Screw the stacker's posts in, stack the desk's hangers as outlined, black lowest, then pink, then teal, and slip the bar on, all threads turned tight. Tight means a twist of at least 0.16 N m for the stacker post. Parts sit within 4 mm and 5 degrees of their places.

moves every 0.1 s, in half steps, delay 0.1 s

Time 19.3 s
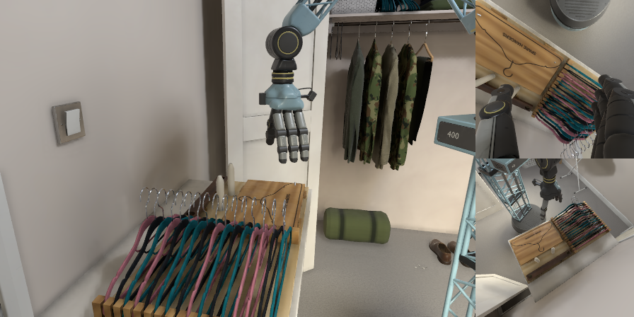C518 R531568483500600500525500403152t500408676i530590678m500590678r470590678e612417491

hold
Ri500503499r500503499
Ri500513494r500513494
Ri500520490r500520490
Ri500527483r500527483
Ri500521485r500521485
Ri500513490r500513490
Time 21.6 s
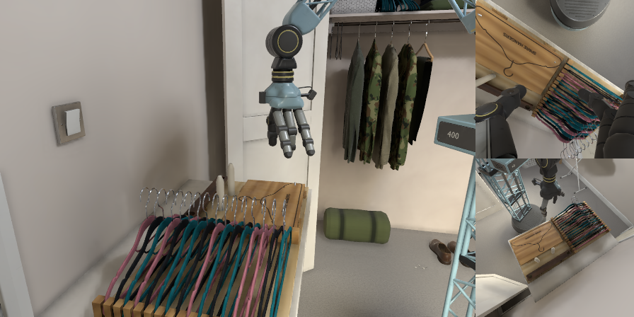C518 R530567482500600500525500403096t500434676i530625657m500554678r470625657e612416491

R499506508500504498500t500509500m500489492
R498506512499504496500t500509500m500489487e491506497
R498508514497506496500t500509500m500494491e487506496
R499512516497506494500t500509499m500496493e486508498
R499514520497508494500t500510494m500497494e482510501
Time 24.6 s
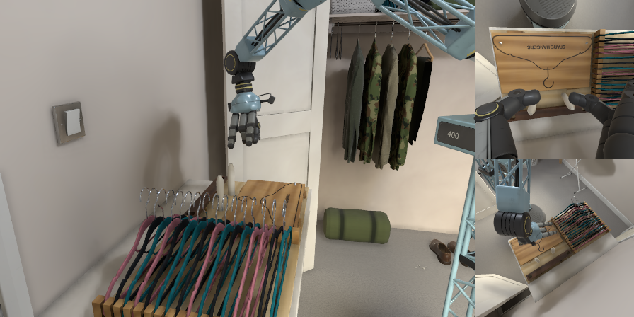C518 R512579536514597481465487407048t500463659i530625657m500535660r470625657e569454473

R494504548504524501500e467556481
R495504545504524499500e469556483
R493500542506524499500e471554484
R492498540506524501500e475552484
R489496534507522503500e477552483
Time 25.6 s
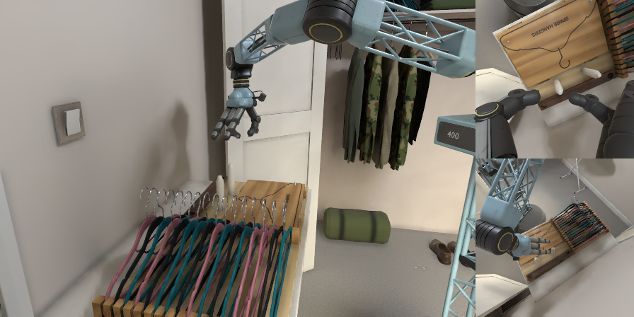C518 R505577555505599487432494427048t500463659i530625657m500535660r470625657e555482464

R478486512507510505500e487544484
R479488507507508505500e489542482
R479486505505506505500e492536485
R478486502505504503500e492534489
R480488499505504503500e492534489
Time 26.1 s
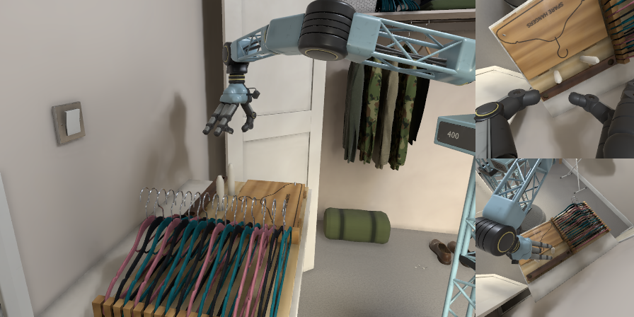C518 R499573558500600492427495432048t500463659i530625657m500535660r470625657e552492460

R479490497505504503500e494528489
R481490497e496526490
R485492496502502502500e497522492
R487494496503502504500e496520490
R487494494e498516490
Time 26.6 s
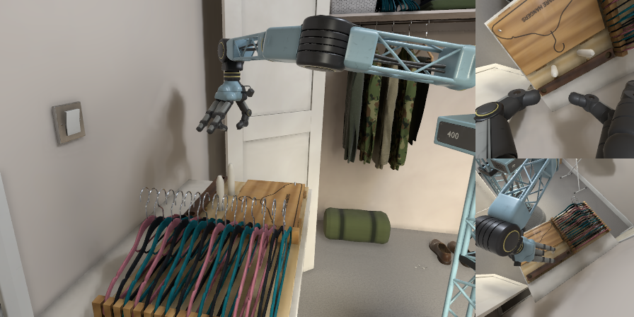C518 R494571557498600496426496433048t500463659i530625657m500535660r470625657e551500458

R491494495502500502500e497516494
R491496497e499508496
Re500506498
R498498498
hold
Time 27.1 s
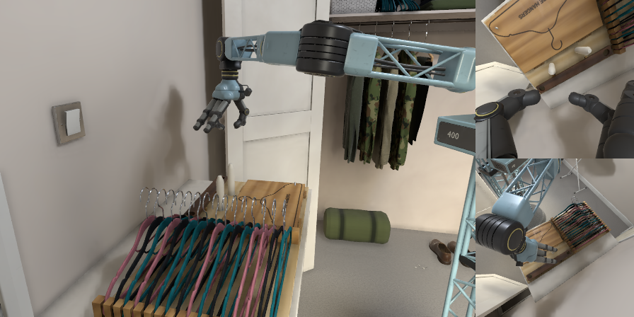C518 R492570556497600497425496434048t500463659i530625657m500535660r470625657e550503457

hold
hold
R502522500
R500544500
R500560500e497534494
R500564500e495542497
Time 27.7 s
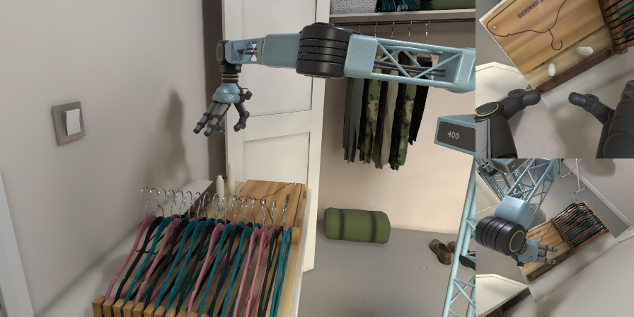C518 R492574556497600497425496433048t500463659i530625657m500535660r470625657e550505457

R502564500e496538499
R502564500e499532494
R500564500e499532496
R500566500e500534498
R500564502e498536502
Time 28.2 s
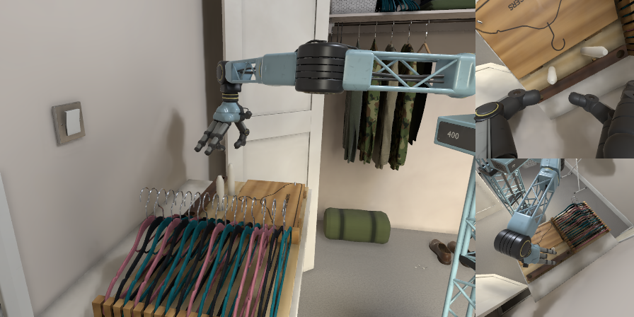C518 R492591556497600497425496433048t500463659i530625657m500535660r470625657e549515456

R502564500e498534498
R502566500e500532500
R500562500
R500554500e502530500
R500540500t500501499m500499499e500526502
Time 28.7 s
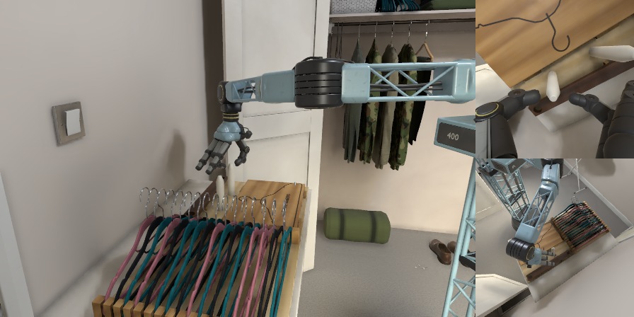C518 R492609556498600497425496433048t500463659i530625657m500535660r470625657e549523457

R500524498t500505499m500495499
Rt500508500m500492500
Rt500510500m500490500
Rt500510500m500489500
Rt500511500m500489500
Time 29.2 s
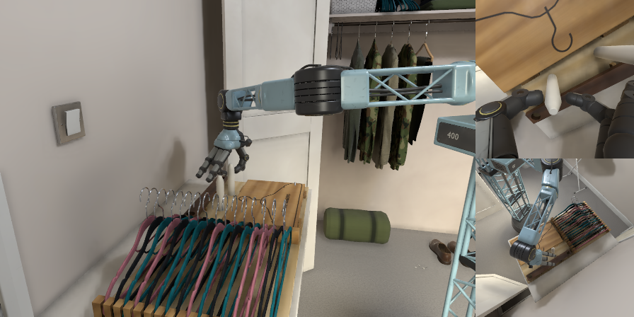C518 R492614556497600497425496433034t500470658i530625657m500527660r470625657e549527457

Rm500495500
Rt500497499i500499501m500498499r500499501
Rt500499497i500496503m500491495r500496503
Rt500503496i500492506m500486492r500492506
Rt500506496i500493506m500487493r500493506
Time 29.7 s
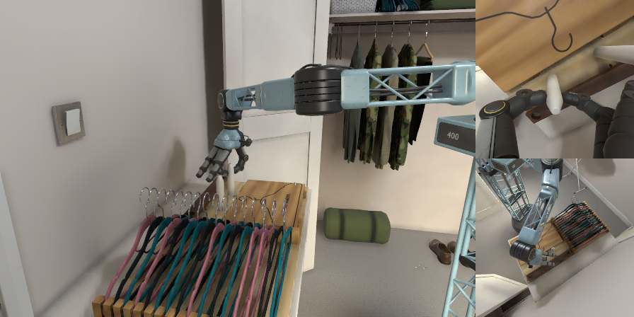C518 R492614556497600497425496433023t500474658i530623658m500521660r470623658e549527457

Rt500510496i500492506m500487494r500492506
Ri500492506r500492506
Rt500509497i500492506r500492506
Ri500492505m500486494r500492505
R500494500i500492505r500492505
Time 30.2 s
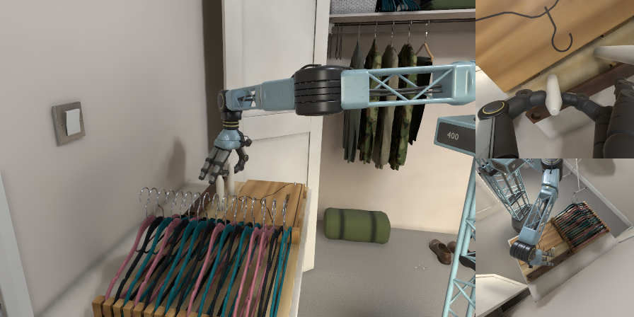C518 R492614556497600497425496433021t500475657i530611668m500519659r470611668e549527457

R500476500
R504458501i500493504r500493504
R519450503e498476488
R539454506e499478484
R569470511e502478477
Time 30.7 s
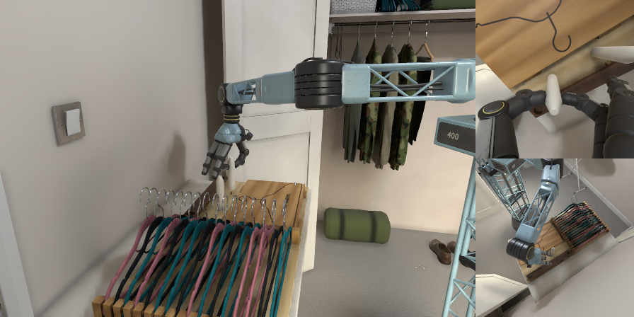C518 R494607556497600497425496433021t500475657i530601674m500519660r470601674e549523456

R594486517e502488475
R604496518500502500500e501496482
R604500518e502492486
R606502519e501498492
R606500519
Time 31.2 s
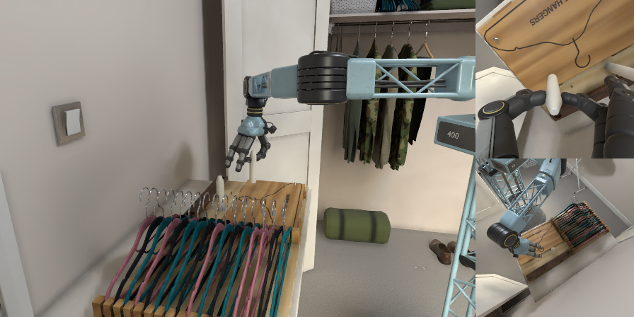C518 R517603560496600497425495434021t500475657i530599675m500519660r470599675e550519451

R606502519e500498500
R606506517500502498500e499506508
R600504516e499502508
R592502516e499502516
R573504513499502496500
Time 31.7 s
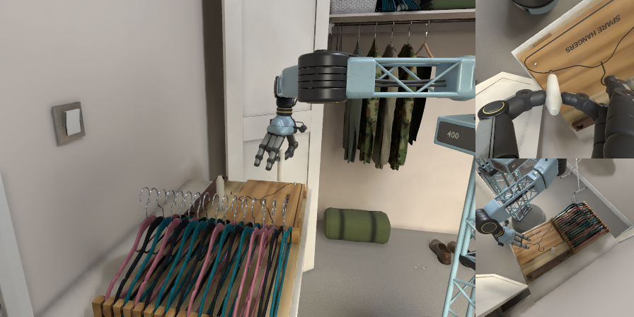C518 R544604565496600497425495434021t500475657i530599675m500519660r470599675e549518451

R550502510
R527502504
hold
R502500500
hold
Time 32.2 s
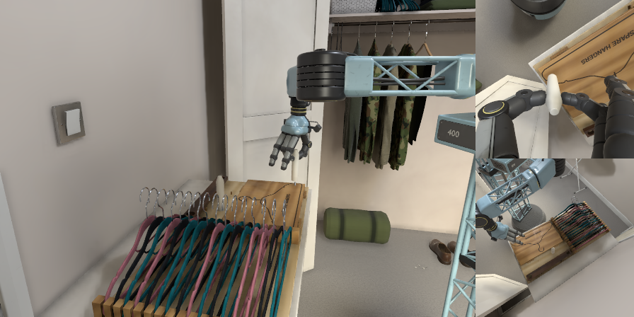C518 R556604566497600497424496435021t500475657i530599675m500519660r470599675e549518454

hold
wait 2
R504504499500500502500
R506510499501500504500
R504510499501500504500
R502506500
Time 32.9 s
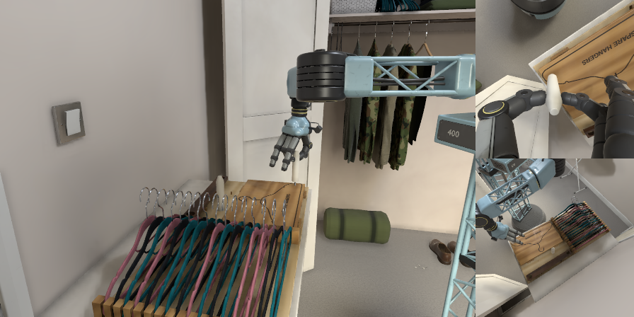C518 R557605566496600497424495435021t500475657i530599675m500519660r470599675e549518454

R500504500
R500504500
R500506498
R500508498
R500506500
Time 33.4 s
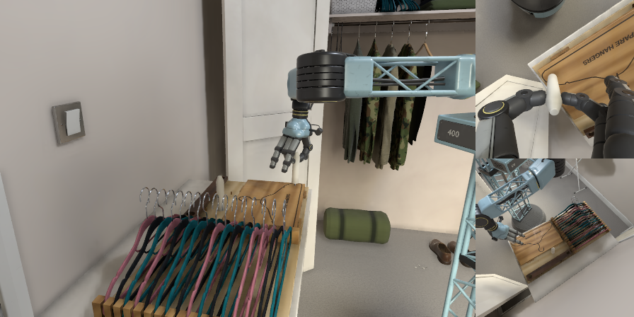C518 R557607566495600497424495435021t500475657i530599675m500519660r470599675e549519454

hold
hold
hold
R500506498t500511495i500499500m500482491r500499500
R500512500500504500500m500481490
R500510500500528500500t500512495i500498500m500480490r500498500e499508496
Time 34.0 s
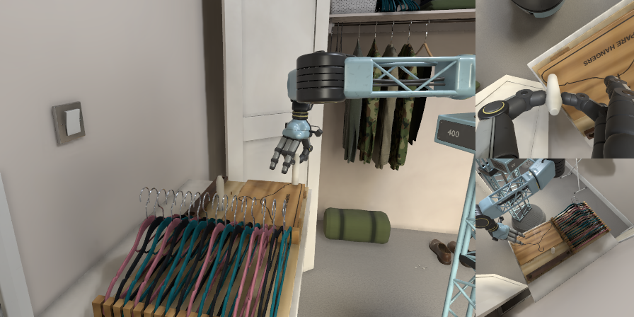C518 R557608566495600497424495435021t500475657i530599675m500519659r470599675e549519454

R500504500500554500500i500497501r500497501e499506494
R500504502500572500500t500512495i500497501r500497501
R500504502500582500500m500480490e500498490
R500504502500584500500
R500504502500584500500e501498492
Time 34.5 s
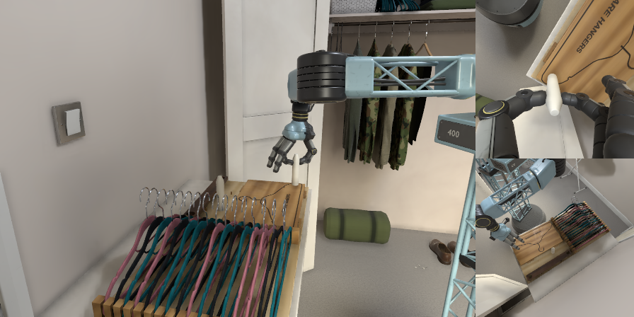C518 R556609567495600500403495478020t500475657i530595676m500519659r470595676e549519453

R500504502500582500500
R501504504500582500500e499502494
R503504504500582502500
R503504504500582500500e501502494
R503504504500582500500
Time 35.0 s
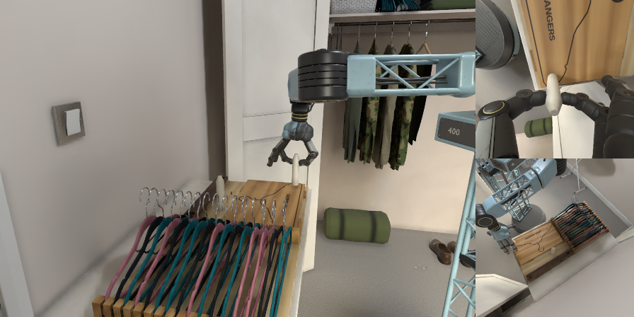C518 R556609567496600504414495550020t500475657i530595676m500519659r470595676e549518451

R503504504500582500500e500504498
R503504504500582500500e502502498
R503504504500582500500e500504500
R503504504500582500500
R505504503500580500500e498504502
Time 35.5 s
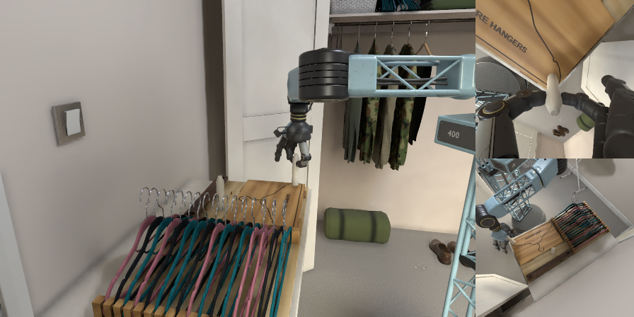C518 R557609567500600505470495595020t500475657i530595676m500519659r470595676e550518450

R505504503500580500500
R505506503500582500500e497504505
R505504503500582500500e497506505
R504504501500582500500e499510508
R504504501500582500500
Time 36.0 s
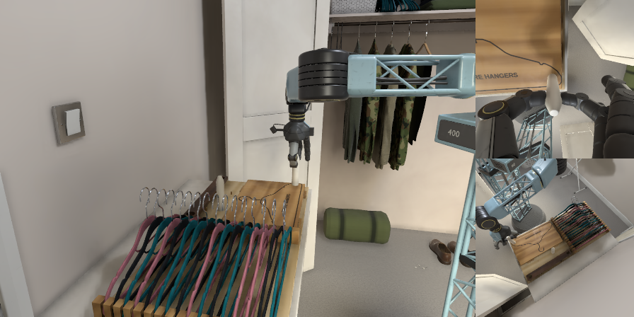C518 R557609567504600504542495591020t500475657i530595676m500518659r470595676e549518451

R504504501500582500500e499502508
R504504501500582500500
R504504501500584500500e499504508
R504504501500586500500e499504508
R504504499500586500500e499504508
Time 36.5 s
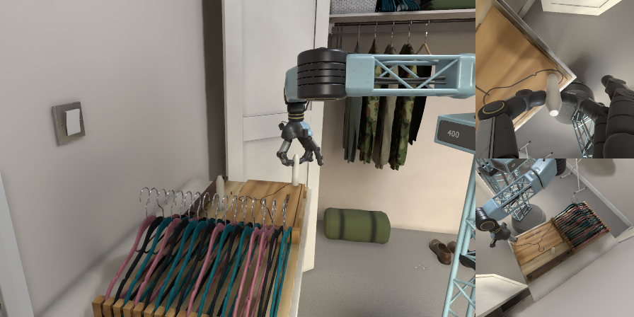C518 R557609567505600501592495538020t500475657i530595676m500518659r470595676e549518453

R504504499500584500500e500500510
R504504499498584500500e498500512
R504504499498586500500
R504506499500586500500e500496510
R504504499500586500500e500506510
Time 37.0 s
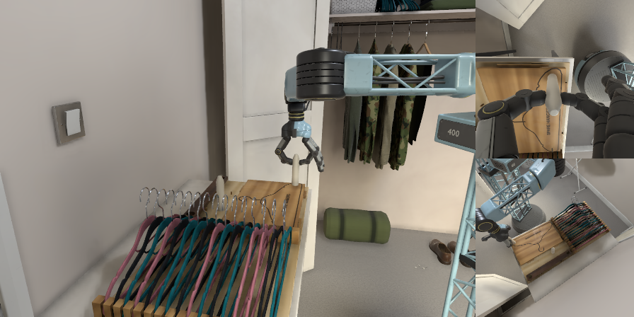C518 R557609567504600497593495463020t500475657i530595676m500518659r470595676e549517455

R504504499498588498500
R502504500498584500500e500498510
R502504500500572500500
R502504500500552500500
R504504499500528500500
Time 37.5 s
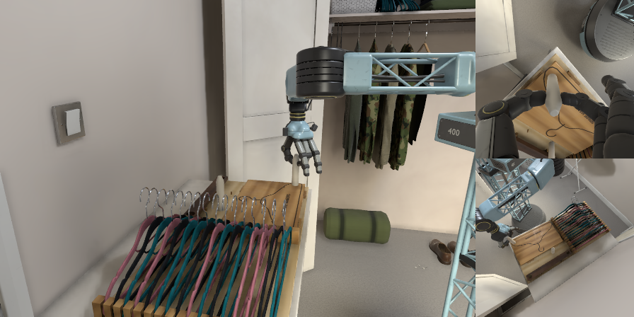C518 R557609566501600495544495410020t500475657i530595676m500518659r470595676e549516456

hold
hold
Rt500510496m500484492
Rt500504499m500493498
Rt500499500m500499500e500510500
R504504501498498500500m500501500
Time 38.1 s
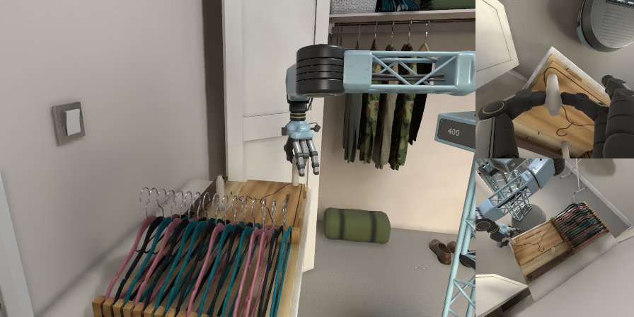C518 R557609566501600495533495406021t500474657i530595676m500518659r470595676e549515456

R504504501498490500500t500499500
R502504502500480500500
R502502500500462500500t500498500m500502500e500508498
R500500500500442500500t500493501i500509496m500508500r500509496
R500502502500426500500i500519490m500509500r500519490e500508498
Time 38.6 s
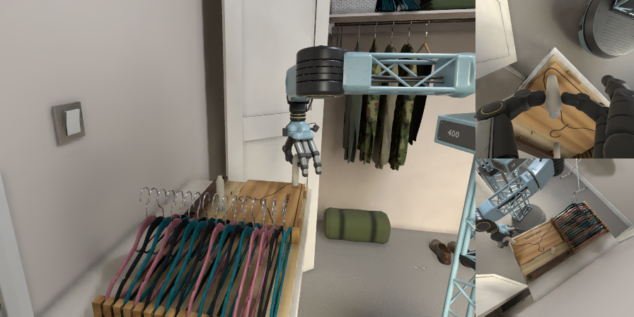C518 R558610566501600494547494412025t500472657i530595676m500521660r470595676e549517457

R502500502500418500500i500520488m500506500r500520488
R502500500500416500500t500501500i500516489m500502500r500516489e500502490
R500500500500416502500i500512491r500512491e501504492
R500498502502416502500t500503500i500508493r500508493e500510490
R501498504502414500500
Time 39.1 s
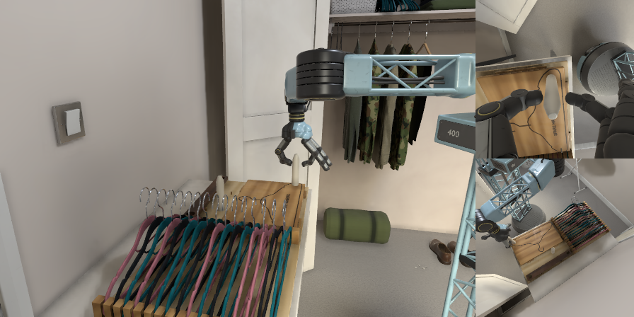C518 R558610566505600496594495466037t500468658i530620661m500528660r470620661e549518455

R500502502502414500500i500502498r500502498e502502489
R500502500500416500500e501508492
R500498500500418500500i500501499r500501499
R498496502500418500500e500498490
R500502502500418500500
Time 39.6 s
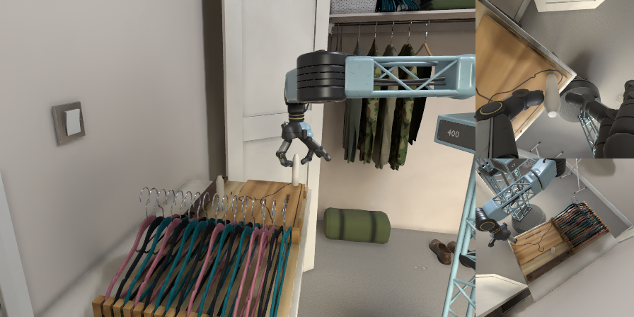C518 R558610567505600501591495542036t500469658i530624657m500528660r470624657e549518453

R498500500502420500500e501500494
R498500500502420500500e501504492
R498500500500418500500
R498500502500418500500e501498496
R500500502500420500500e499504496
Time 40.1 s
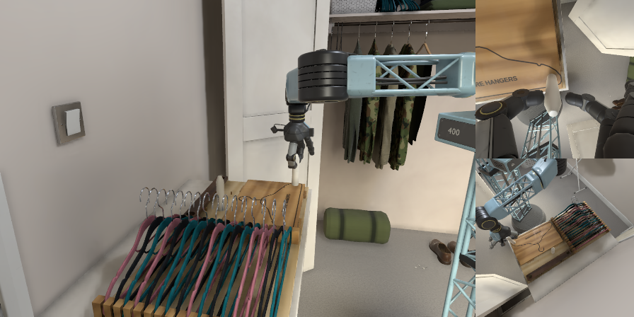C518 R557610568503600504537495593036t500469658i530624657m500528660r470624657e549518451

R500498498500422500500
R498496500500422500500e500496500
R500504500500422500500
R498500498500422500500e500502500
R498498498500422500500e500502500
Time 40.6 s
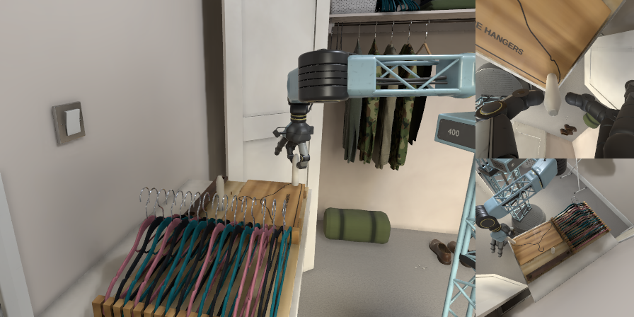C518 R557610568500600505466495594036t500469658i530624657m500528660r470624657e550518450

R500500498500422500500e500504498
R498500498500420502500e498504502
R500500498500420502500
R500502500500418500500e499502508
R500502498500418500500
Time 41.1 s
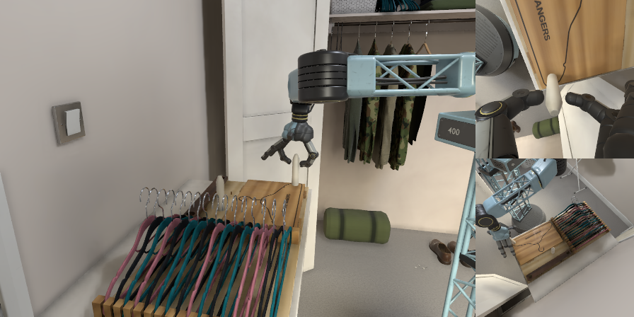C518 R556610567496600504412494547036t500469658i530624657m500528660r470624657e549518451

R500498498500418500500e499508508
R502496498500420500500
R502500498500420500500e499510506
R500500498500420500500t500502500m500499500
R502500498500426500500t500505500m500495500e499506506
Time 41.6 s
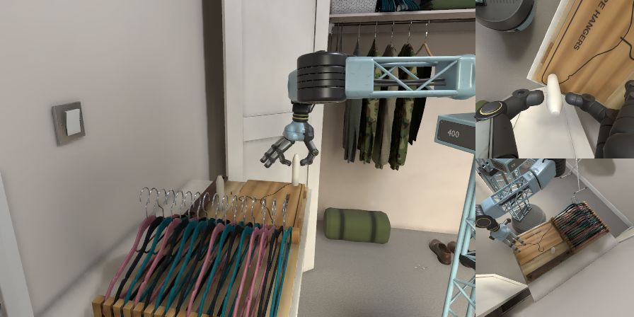C518 R556610567494600500404494474036t500469658i530624657m500528660r470624657e549519453

R500500500500440500500t500508500m500492500
R500500500502464500500t500510500m500490500
R500500500t500501499i500499501m500496499r500499501
R500500500500498500500t500504496i500496504m500491494r500496504
Rt500509493i500493506m500483489r500493506
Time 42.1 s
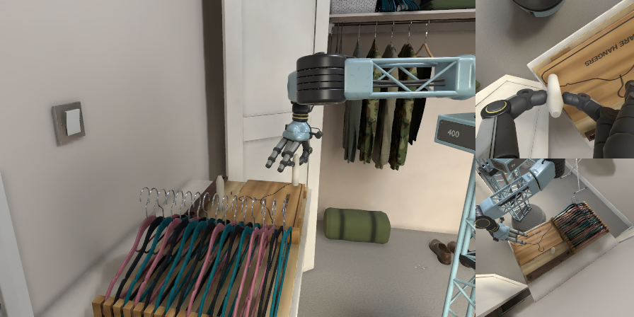C518 R557610566495600498424495435023t500475659i530624657m500522660r470624657e549520454

R500500500t500511493i500492506m500482489r500492506
Rt500514494i500492506m500480490r500492506
Ri500492506r500492506
Ri500492505r500492505
R500496498i500492505r500492505
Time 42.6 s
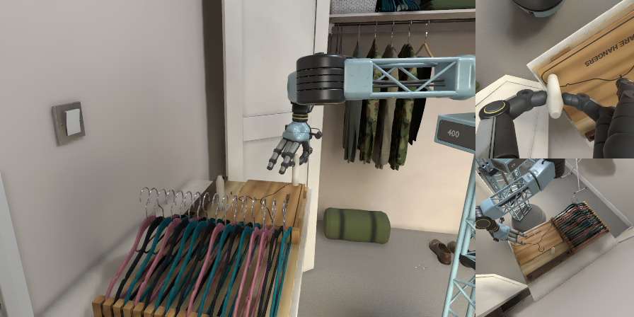C518 R557610566495600498424495435020t500476657i530613666m500520659r470613666e549520454

Ri500492505r500492505
Ri500492505r500492505
Ri500492504r500492504
Rt500513494i500493504m500481490r500493504
Ri500494503r500494503
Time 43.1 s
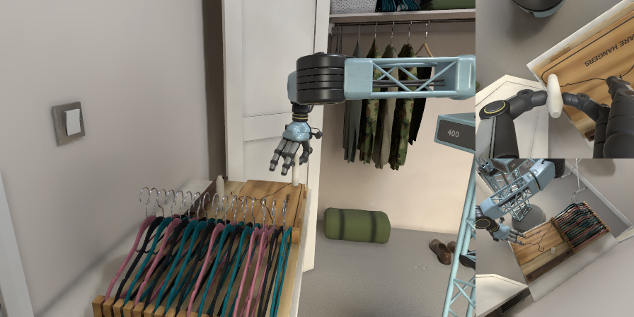C518 R557610566495600498424495435020t500476657i530601674m500520659r470601673e549520454

R500496500500516500500e500504498
R498496500500542500500
R498496500500564500500e499498494
R498498500500578500500
R498498500500582500500e501496492
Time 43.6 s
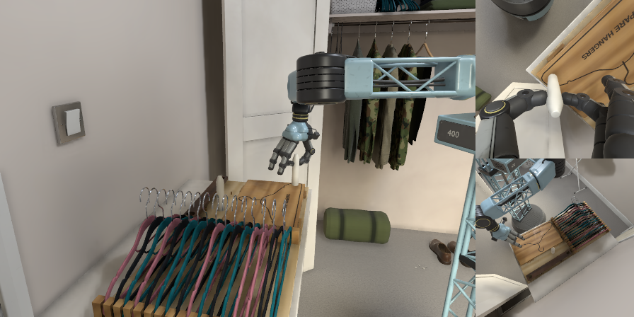C518 R557610567495600499410495457020t500477658i530595676m500520659r470595676e549520453

R498496502500582500500t500512494m500482490
R498498502500582500500e501494492
R500498502500582500500e501494492
R500496502500580500500e501496492
R501498504500580500500e499500496
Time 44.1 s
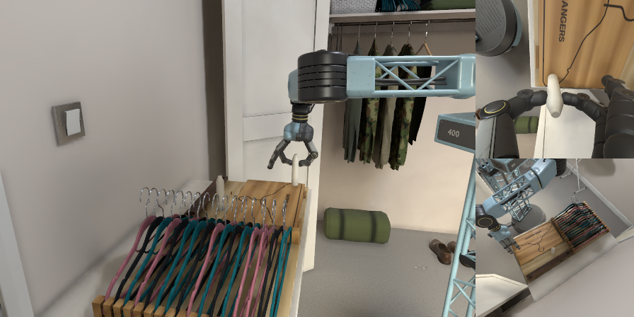C518 R556610567496600503405495530020t500477657i530595676m500520659r470595676e549518451

R503498504500580500500
R503498504500580500500e498496498
R503498504500580500500e497502496
R503496504500580500500e500502502
R505498503500580500500e500498500
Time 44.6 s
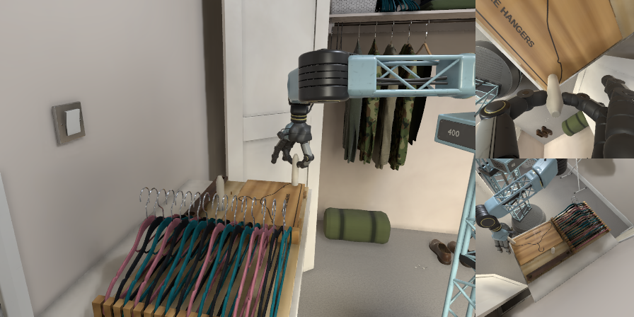C518 R556610567499600505450495586020t500477657i530595676m500520659r470595676e550518450

R505498503500580500500e499498504
R507498503500580500500e501498504
R507498503500580502500e499502508
R507496503500582500500
R507498503500582500500e499500508
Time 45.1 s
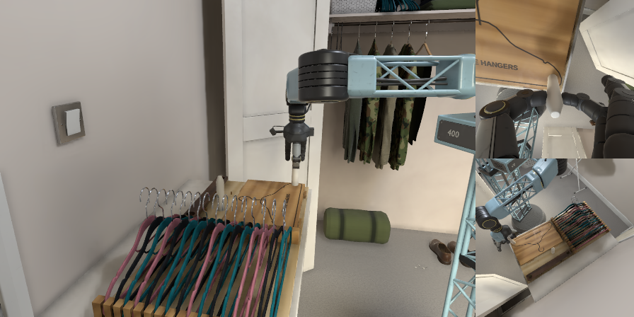C518 R557610567502600505521494598020t500476658i530595676m500520659r470595676e550519450

R508498501500580500500
R508498501500580500500e499504508
R508498501498580500500e498502511
R508498499500582500500
R508498499500582500500e500496512
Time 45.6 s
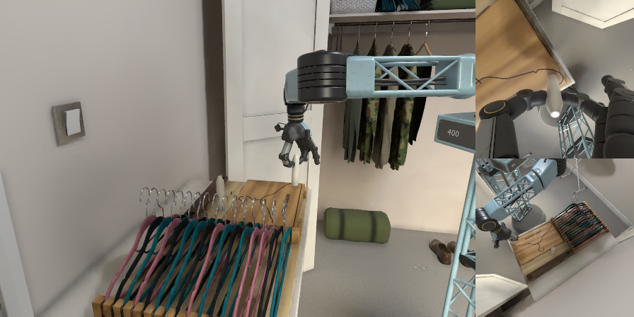C518 R557610567505600502581495558020t500476658i530595676m500520659r470595676e549519452

R506498499500584500500e500498510
R506498499500584500500e500498510
R506498499498584500500e499494508
R506498497498584500500e499496508
R504498497498584500500e499500506
